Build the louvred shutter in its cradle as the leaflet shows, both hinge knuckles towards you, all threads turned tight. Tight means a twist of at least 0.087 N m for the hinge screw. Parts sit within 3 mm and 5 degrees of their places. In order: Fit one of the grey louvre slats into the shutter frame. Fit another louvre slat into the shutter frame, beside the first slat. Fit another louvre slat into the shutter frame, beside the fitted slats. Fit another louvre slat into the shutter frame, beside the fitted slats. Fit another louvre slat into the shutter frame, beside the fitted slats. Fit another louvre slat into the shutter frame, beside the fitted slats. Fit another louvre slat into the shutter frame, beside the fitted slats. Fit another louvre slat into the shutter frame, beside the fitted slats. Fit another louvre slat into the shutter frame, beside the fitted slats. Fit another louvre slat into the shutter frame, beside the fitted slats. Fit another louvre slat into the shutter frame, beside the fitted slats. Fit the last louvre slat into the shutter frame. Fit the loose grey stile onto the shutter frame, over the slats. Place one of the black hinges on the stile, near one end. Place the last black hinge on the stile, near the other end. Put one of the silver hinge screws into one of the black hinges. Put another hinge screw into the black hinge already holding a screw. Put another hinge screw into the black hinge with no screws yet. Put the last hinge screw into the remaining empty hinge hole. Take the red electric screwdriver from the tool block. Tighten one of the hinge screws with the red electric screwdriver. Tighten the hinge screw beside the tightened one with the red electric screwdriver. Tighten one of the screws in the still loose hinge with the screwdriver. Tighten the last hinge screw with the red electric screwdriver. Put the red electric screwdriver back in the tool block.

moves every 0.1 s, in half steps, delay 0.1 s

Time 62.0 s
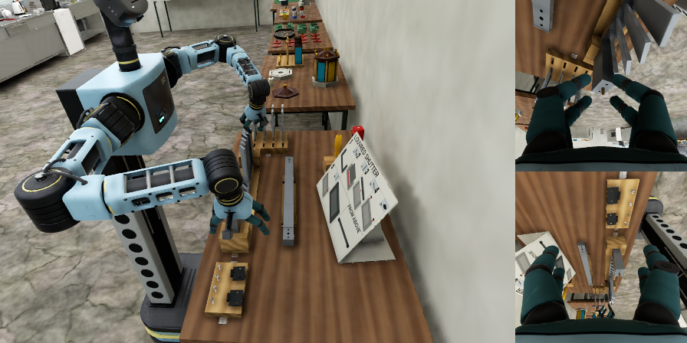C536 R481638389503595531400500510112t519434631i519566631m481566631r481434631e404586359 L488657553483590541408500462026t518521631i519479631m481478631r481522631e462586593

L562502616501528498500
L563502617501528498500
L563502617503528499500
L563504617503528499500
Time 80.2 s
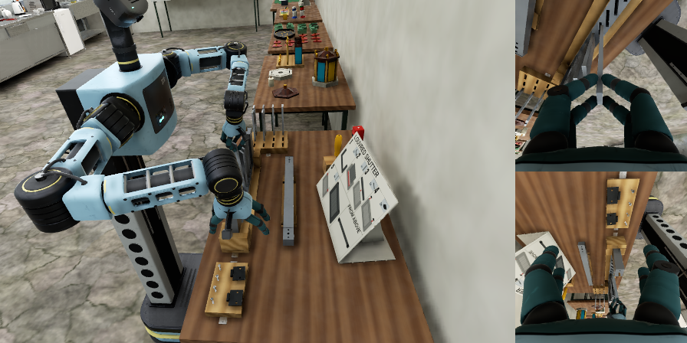C536 R481638389503595531400500510112t519434631i519566631m481566631r481434631e404586359 L468659517486596526416502446002t518507631i519489632m481489631r481508631e473590577

hold
hold
hold
hold
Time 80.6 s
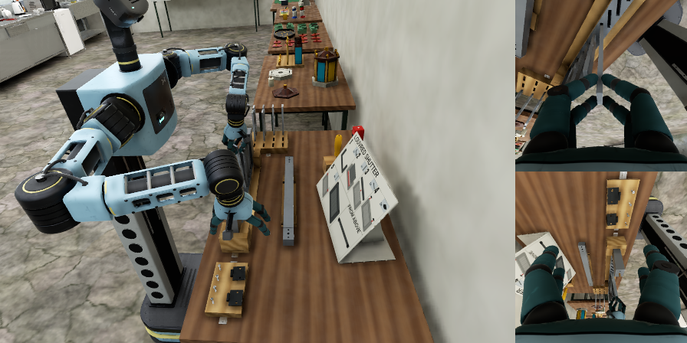C536 R482639389503595531400500510112t519434631i519566631m481566631r481434631e404586359 L469662517486595526416502446002t518507631i519489632m481489631r481508631e473591577

hold
hold
L498500504
hold
hold
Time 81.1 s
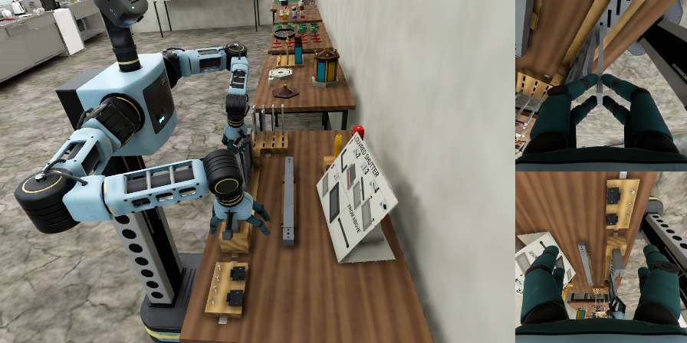C536 R481638389503595531400500510112t519434631i519566631m481566631r481434631e404586359 L469662517486595526416502446002t518507631i519489632m481489631r481508631e473591577

L496498503
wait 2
L502504501
L504510500
L504514497
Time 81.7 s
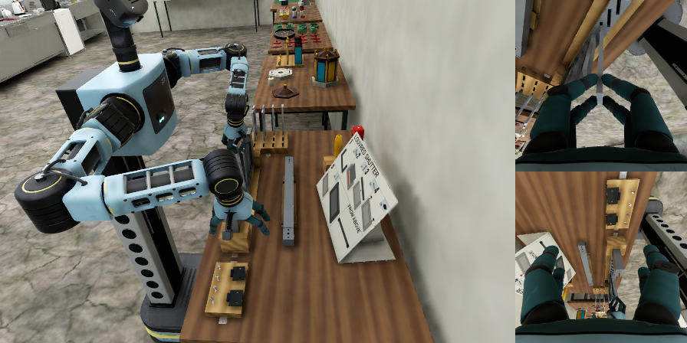C536 R481638389503595531400500510112t519434631i519566631m481566631r481434631e404586359 L468662517486595526416502446002t518507631i519489632m481489631r481508631e473591577

L501514498
L500508500498500499500i500522488r500482491
L499504502
hold
